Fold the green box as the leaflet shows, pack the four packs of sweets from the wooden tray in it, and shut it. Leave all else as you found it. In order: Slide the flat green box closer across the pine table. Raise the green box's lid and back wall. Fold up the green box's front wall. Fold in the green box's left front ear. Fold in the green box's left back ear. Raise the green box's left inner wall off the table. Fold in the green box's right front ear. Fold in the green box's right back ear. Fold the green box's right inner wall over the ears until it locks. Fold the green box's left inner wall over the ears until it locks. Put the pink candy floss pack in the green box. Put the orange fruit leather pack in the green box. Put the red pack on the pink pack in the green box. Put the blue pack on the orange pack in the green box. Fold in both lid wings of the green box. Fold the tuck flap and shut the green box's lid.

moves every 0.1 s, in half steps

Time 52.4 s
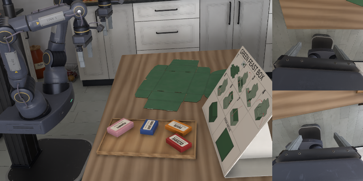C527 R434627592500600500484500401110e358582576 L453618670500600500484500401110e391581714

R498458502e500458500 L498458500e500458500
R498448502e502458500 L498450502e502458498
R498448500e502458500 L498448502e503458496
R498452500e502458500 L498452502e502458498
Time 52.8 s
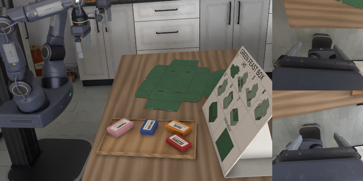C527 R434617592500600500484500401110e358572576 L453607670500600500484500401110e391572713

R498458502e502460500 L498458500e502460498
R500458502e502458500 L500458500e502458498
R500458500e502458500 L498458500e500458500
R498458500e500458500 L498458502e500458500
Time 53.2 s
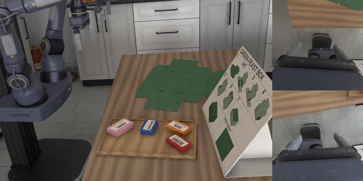C527 R434608592500600500484500401110e359563576 L453598670500600500484500401110e392563713

R498458502e500458500 L498458502e500458500
R498458502e500458500 L498458500e500458500
R498464502e500458500 L498464500e500458502
R498476500e498464500 L498476502e497464504
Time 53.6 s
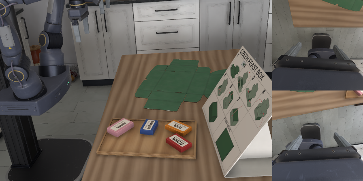C527 R434600592500600500484500401110e359554576 L453590670500600500484500401110e392554713

R498488500
hold
hold
hold
hold
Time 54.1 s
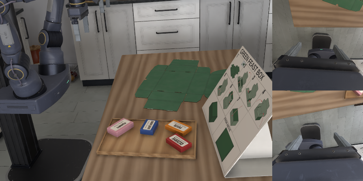C527 R434599592500600500484500401110e358552576 L453590670500600500484500401110e391552714

L498498500 B501499500
B505494502
B512484504
B520474506
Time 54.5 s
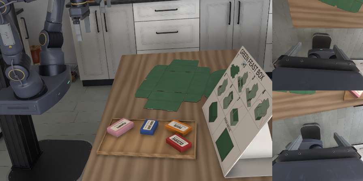C527 R437599588500600500485500401110e361552573 L455589667500600500485500401110e393552710

B527465508
B533458510
B536454511
B537452512
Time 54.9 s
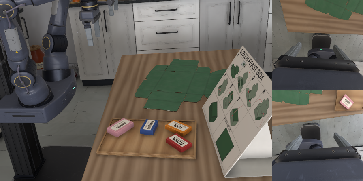C527 R451599570500600500488500401110e374552554 L467590649500600500488500401110e402552692

B537453512
B536455511
B532459510
B526466508
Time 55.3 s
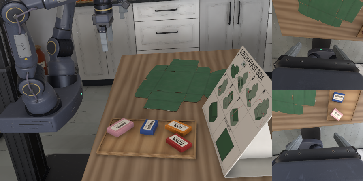C527 R466599551500600500491500400110e390552533 L479590631500600500491500400110e413552672

B519476506
B512485504
hold
hold
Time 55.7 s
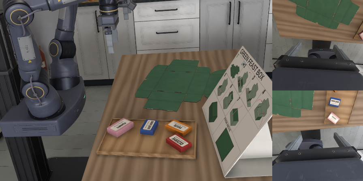C527 R470599547500600500492500400110e396552525 L483590627500600500492500400110e417552665

hold
R500500500
hold
hold
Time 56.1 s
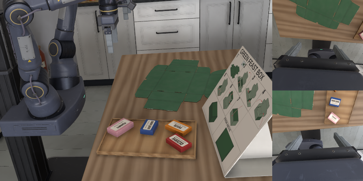C527 R470599547500600500492500400110e396552526 L483590627500600500492500400110e417552665

hold
R509510508 L508512503
R521524518500502500495 L521528506500502500495
R543546532500506500500 L543552510500506500500
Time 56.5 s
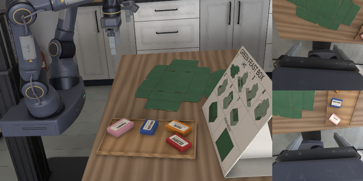C527 R474603550500600500491500400110e398552526 L486594628500600500491500400110e419552665

R559562543500508500491 L559570513500508500491
R570572551500508500500 L569584514500508500500
R572574554500510498495 L569586514500508498486
R572576554500510498500 L570586517500510498500
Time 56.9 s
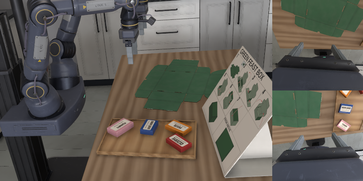C527 R489619561500600500484500401096e414555532 L501613631500600500484500401096e428555663

R573578556500510498496 L572590517500510498496
R574576554500508498500 L572588517500508500500
R574576554500508498496 L572586515498508500496
R574576554500510498500 L572588515498510498500
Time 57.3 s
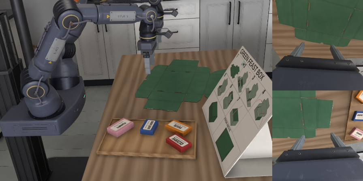C527 R506636573500600500477500403088e433563541 L518633634499600500478499403088e443564660

R574576554500510498496 L570588515500510498496
R573578556500508498500 L572590515500508498500
R574576554500508498497 L572588515500508498497
R570576551500508498500 L569586514500508498500
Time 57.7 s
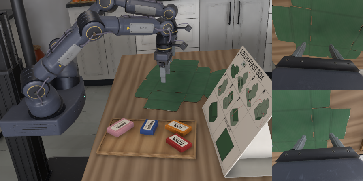C527 R521652583500600500471500404081e450578553 L532650638499600500472500404081e458578657

R561574546500508500500 L559584511500508498500
R539570530 L537576507500506498500
R518562513500502498500 L516564503
R504546501 L504546501
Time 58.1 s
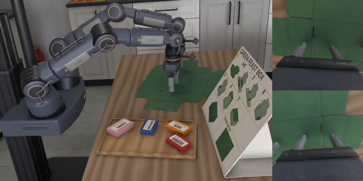C527 R530669591500600500468500405081e459592561 L542669639500600500468500405081e467591656

R498530498 L498530500
R498516500 L498516500
R498508500 L498508500
R498504500
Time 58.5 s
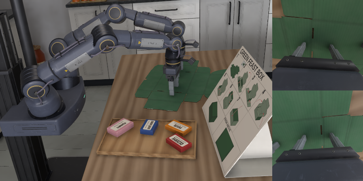C527 R530672590500600500468500405081e460594561 L542672639500600500468500405081e467592656

hold
hold
R494506501 L492504501
R485506503500498500500 L481506503500498500500
R466506506500494500500 L454506508500492502500
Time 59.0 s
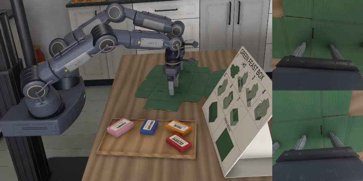C527 R530672590501600500468500405081e460593560 L541672640501600500468500405081e467591656

R449508511500490500500 L430506514500488502500
R439508513500488502500 L420506516500488502500
R439508513500486502500 L420506516500488502500
R441508512500486502500 L420506516500488502500
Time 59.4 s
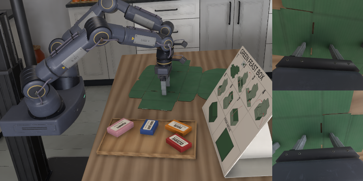C527 R520672593501600500476500403081e455584558 L527672642501600500476500403081e458578661

R439508513500488502500 L418506516500486502500
R439508513500488502500 L418506514500486502500
R439508513500488502500e484478489 L418506514500488502500
R441508514500486502500 L420506514500488502500
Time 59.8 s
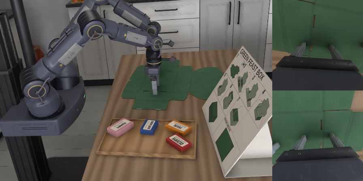C527 R508672596501600500485500401081e450577556 L510672646501600500485500401081e448568665

R441508514500486502500 L420508514500488502500
R438508515500486502500 L418508514500486502500
R438508515500488502500 L418508514499486504500
R440508516500488502500 L420508514499488504500
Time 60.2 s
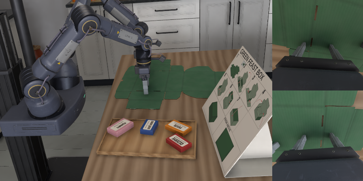C527 R497672598501600500494500400081e445572555 L495672649502600500494500400081e438562667

R440508516500486502500 L416508513499486504500
R438508515499486504500 L416508513500486502500
R438508515499488504500 L419506512500488502500
R441508514500488502500 L421508512500488502500
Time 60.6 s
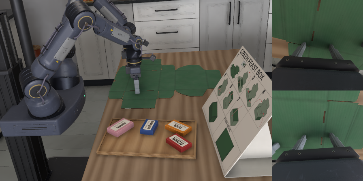C527 R486672602501600500503500400081e441568555 L479672651501600500503500400081e427556670

R445508512500488502500 L429508509500488502500
R457508511500492502500 L442508508499490504500
R470508507500494502500 L460508505
R483508503 L477508502500498502500
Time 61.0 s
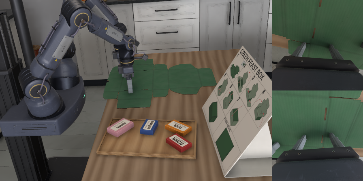C527 R478672604501600500509500400081e438566556 L468672653501600500509500400081e420554672

L487508502500498502500
hold
hold
R494494501 L494494501
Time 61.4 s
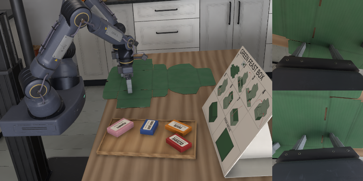C527 R478672604501600500510500400081e438566556 L467672653501600500510500400081e419554672

R494484501500500498503 L500482502500500502490
R503476505501502484500 L533476510
R512480510499506469506 L564480518500504500477
R520488514500508457500 L583488523500506500500
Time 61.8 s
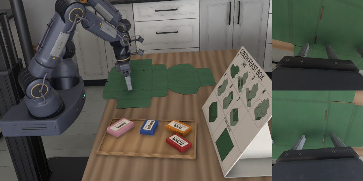C527 R479668606516599500507498400087e433562557 L476668656500600500508500400058e421554673

R521492516501508451505 L593492527500506500488
R519494518501508449500 L599494528500506500500
R519496518501508449504 L601496528500506498487
R519496518501508451500e425500610 L598496530500506498500
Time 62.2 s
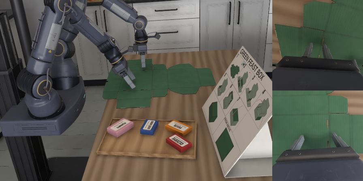C527 R484667610551586498500498400096e419557573 L499667663500600499503500400033e434561672

R519496518503508452504e413518633 L595496527500506498488
R518500515502508456500e398542650 L591496527500506498500
R514500513501508462500e384570656 L587496526500506498488
R511504508501506470500e414572616 L589496526502506498500
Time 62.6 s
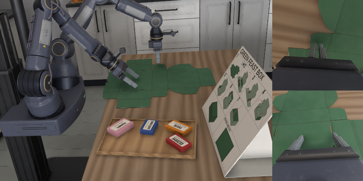C527 R488668613575566495495499400100e398566603 L519666669500600499498499400009e447570672

R506514503501504484500e478542553 L593494525502506498491
R502524498501502494500e520516516 L596498521500506500500
R502524500e530506501 L590502518500506500500
R496522499 L575508514
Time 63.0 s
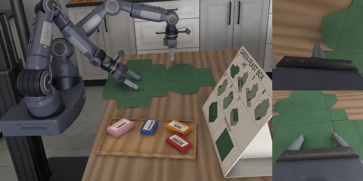C527 R489670614579561495493500400100e397571610 L538667673499600500494500400000e462586670

R494526499 L562516505
L545516500
L527510497
L514504499
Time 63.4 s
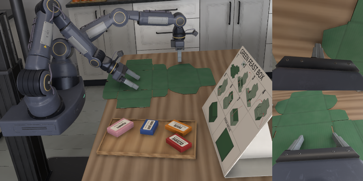C527 R489670614580560495493500400100e397571610 L546670674499600500494500400000e470600668

L504500499500500498500
hold
L500496498
hold
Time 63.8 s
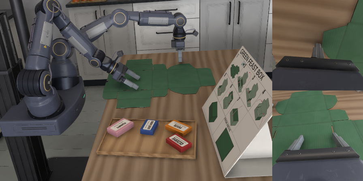C527 R489670614580560495494500400100e397571610 L547670674500600500494500400000e470601668

hold
L498502500
L500510500
L500512500
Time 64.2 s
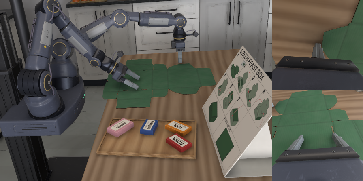C527 R489670614580560495494500400100e397571610 L547672674500600500494500400000e470601668

L499510496
L499506492
L498502487
L499502484
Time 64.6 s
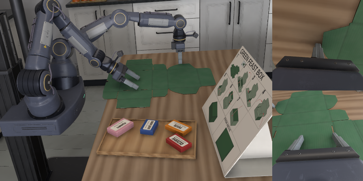C527 R489670614580560495494500400100e397571610 L547673673500600500494500400000e470601667

L499502484
L499500486
L500498490
L499496492
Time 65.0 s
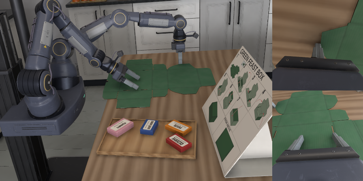C527 R489670614580560495494500400100e397571610 L547673672500600501494501400000e470601667

L499492492
L497488491
L497486491
L498484489
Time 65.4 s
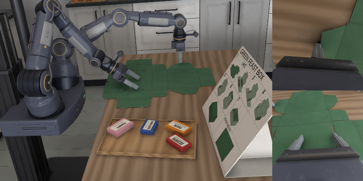C527 R489670614580560495493500400100e397571610 L547671672500600501494501400000e470600667

L498484489
L498480487
L498478487
L497474483
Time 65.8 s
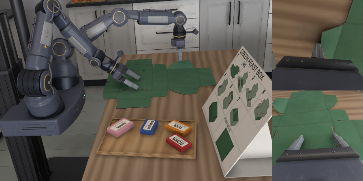C527 R489670614580560495494500400100e397571610 L547667671500600501494501400000e469599666

L498472479
L498472475
L497474473
L496478475
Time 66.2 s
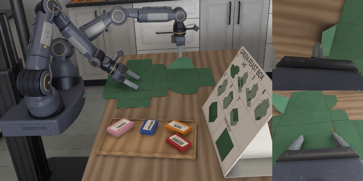C527 R489670614580560495494500400100e397571610 L547661668500600501494501400000e469597664

L498484479498500500510
L498490489490502500508
L499490504477502502521
L499496514466502498500
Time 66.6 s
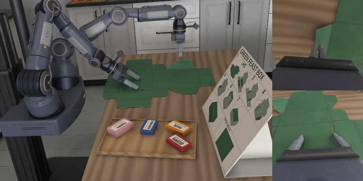C527 R489670614580560495493500400100e397571610 L547659667500599490494490401006e469598666

L499502516457502488530
L496506509453504479500
L495510503454506475538
L496516497455506478500
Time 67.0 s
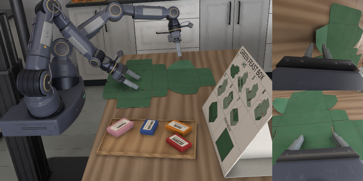C527 R489670614580560495494500400100e397571610 L546661669513589457486458410037e463596682

L497522495454506484509
L498522487456504494500
L500518480461500501483
L501512470468492506500
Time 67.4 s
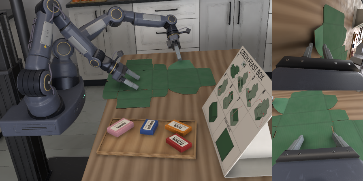C527 R489670614580560495494500400100e397571610 L546666666516571431484433427028e462605692

L504504464474482509488
L504500466480482509500
L502498476487488506478
L501500486493494505500
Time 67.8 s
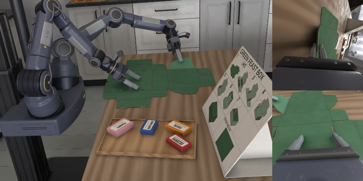C527 R489670614580560495494500400100e397571610 L547666661520562424496423436003e462606694

hold
hold
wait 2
L498492498494500491500
L496482499485502481500
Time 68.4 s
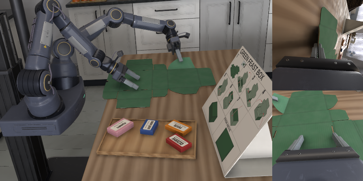C527 R489670614580560495494500400100e397571610 L547665661521560423494422438002e461607695

L490468500477504471500
L486456501470506462500
L479450502467508459500
L473448501467512457500
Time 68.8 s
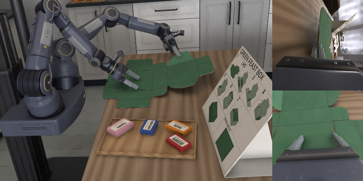C527 R489670614580560495494500400100e397571610 L545658661530539413474416453002e454608706

L469450503469514456500
L465452502471516456500
L459454501473518457500
L455458500475520457500
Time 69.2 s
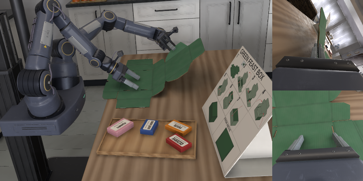C527 R489670614580560495494500400100e397571610 L538647663529505404439424477002e449615713

L451462501478522455500
L445464500480522454500
L441468499484522452500
L437472499487522451500
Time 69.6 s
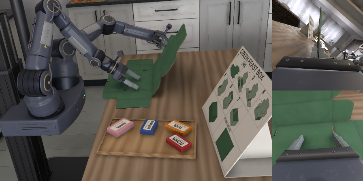C527 R489670614580560495494500400100e397571610 L528638664514484402414450496002e447622717

L435476498489522449500
L433482498491520450500
L429488499493520448500
L425494499495518448500
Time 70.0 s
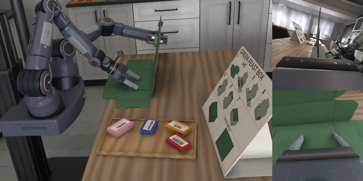C527 R489670614580560495494500400100e397571610 L515634665494476403401487510002e444624719

L425502499497518447500
L427508497499518447500
L429516497501518447500
L432522496503516448500
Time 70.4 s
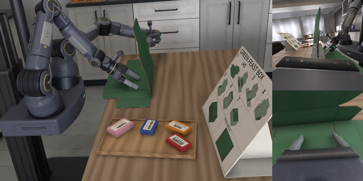C527 R489670614580560495494500400100e397571610 L500634666475480405406527519002e440624722

L432530496505514448500
L436536496505512448500e470502519
L442538496507510450500
L452534495506508458500
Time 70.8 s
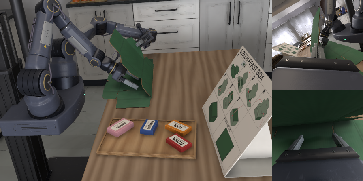C527 R489670614580560495493500400100e397571610 L487640667462494408426562527002e434624726

L469524494505506472500
L483512493
L503498492503500507500
L522488492502498523500
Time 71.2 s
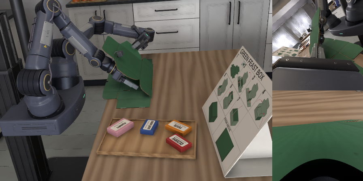C527 R489670614580560495493500400100e397571610 L483642667460499408433569529002e431623727

L540478491499494538500
L555474490499492551500
L563474491500490557500
L565478489500488557510
